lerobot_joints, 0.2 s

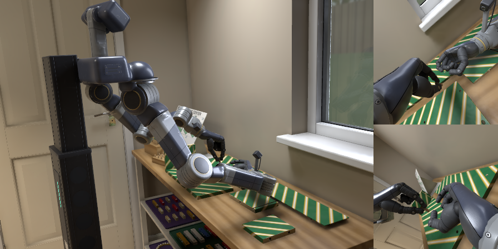R joints 56 40 -70 44 133 -87 -24, 472 -180 882, -40 92 0, 92 40 0, 11, tips 18 28 106, 18 66 108, 7 43 74, -10 40 66, -22 39 60. L joints -5 44 -66 91 6 -79 58, 454 -147 906, 10 -12 -99, -93 33 -14, 0, tips 15 -39 124, 16 -56 126, 7 -45 63, -10 -42 56, -22 -42 51. Torso joints 591. Base. Camera -383 -1216 1330, 53 83 -20, 83 -55 -6
{"right_j1.pos": 55.9, "right_j2.pos": 39.9, "right_j3.pos": -70.5, "right_j4.pos": 43.6, "right_j5.pos": 132.8, "right_j6.pos": -87.1, "right_j7.pos": -24.1, "right_grip.pos": 12, "right_thumb_x.pos": 17.6, "right_thumb_y.pos": 28.2, "right_thumb_z.pos": 106.4, "right_index_x.pos": 17.6, "right_index_y.pos": 65.7, "right_index_z.pos": 107.8, "right_middle_x.pos": 6.6, "right_middle_y.pos": 43.5, "right_middle_z.pos": 74.1, "right_ring_x.pos": -10.1, "right_ring_y.pos": 40.0, "right_ring_z.pos": 65.8, "right_little_x.pos": -21.6, "right_little_y.pos": 38.6, "right_little_z.pos": 59.5, "left_j1.pos": -5.3, "left_j2.pos": 44.3, "left_j3.pos": -65.9, "left_j4.pos": 91.0, "left_j5.pos": 6.3, "left_j6.pos": -78.9, "left_j7.pos": 57.8, "left_grip.pos": 0, "left_thumb_x.pos": 15.0, "left_thumb_y.pos": -38.5, "left_thumb_z.pos": 124.4, "left_index_x.pos": 16.0, "left_index_y.pos": -55.7, "left_index_z.pos": 125.6, "left_middle_x.pos": 6.7, "left_middle_y.pos": -45.2, "left_middle_z.pos": 62.8, "left_ring_x.pos": -10.0, "left_ring_y.pos": -42.2, "left_ring_z.pos": 56.0, "left_little_x.pos": -22.0, "left_little_y.pos": -42.1, "left_little_z.pos": 50.6, "t1.pos": 590.7, "forward.pos": 0.0, "left.pos": 0.0, "turn_left.pos": 0.0}

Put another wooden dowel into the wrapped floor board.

{"right_j1.pos": 61.9, "right_j2.pos": 42.0, "right_j3.pos": -72.1, "right_j4.pos": 51.2, "right_j5.pos": 128.4, "right_j6.pos": -85.3, "right_j7.pos": -20.9, "right_grip.pos": 12, "right_thumb_x.pos": 17.6, "right_thumb_y.pos": 28.1, "right_thumb_z.pos": 106.4, "right_index_x.pos": 17.7, "right_index_y.pos": 65.5, "right_index_z.pos": 107.8, "right_middle_x.pos": 6.6, "right_middle_y.pos": 43.5, "right_middle_z.pos": 74.2, "right_ring_x.pos": -10.1, "right_ring_y.pos": 40.2, "right_ring_z.pos": 65.7, "right_little_x.pos": -21.4, "right_little_y.pos": 38.6, "right_little_z.pos": 59.6, "left_j1.pos": -5.6, "left_j2.pos": 43.5, "left_j3.pos": -66.6, "left_j4.pos": 90.3, "left_j5.pos": 5.6, "left_j6.pos": -78.2, "left_j7.pos": 57.6, "left_grip.pos": 0, "left_thumb_x.pos": 16.9, "left_thumb_y.pos": -50.7, "left_thumb_z.pos": 120.4, "left_index_x.pos": 18.0, "left_index_y.pos": -43.2, "left_index_z.pos": 121.8, "left_middle_x.pos": 6.6, "left_middle_y.pos": -44.6, "left_middle_z.pos": 63.2, "left_ring_x.pos": -10.5, "left_ring_y.pos": -41.7, "left_ring_z.pos": 56.7, "left_little_x.pos": -21.6, "left_little_y.pos": -42.1, "left_little_z.pos": 50.5, "t1.pos": 590.8, "forward.pos": 0.1, "left.pos": 0.1, "turn_left.pos": 0.0}
